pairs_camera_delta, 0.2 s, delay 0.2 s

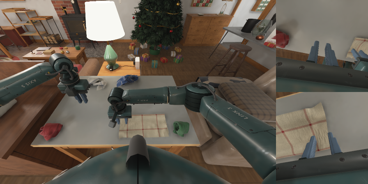R -87 165 565, 0 70 71, -100 2 -2, 32. L -282 44 519, 0 71 70, 100 -1 1, 18. Base. Head 0 45. Camera 1320, 0 -71 -71

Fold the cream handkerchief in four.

R: position x=+33 y=-20 z=-19 rotation rx=-0.1 ry=-0.1 rz=+0.2 grip=+22 | base forward=+0 left=+0 turn_left=+0.0
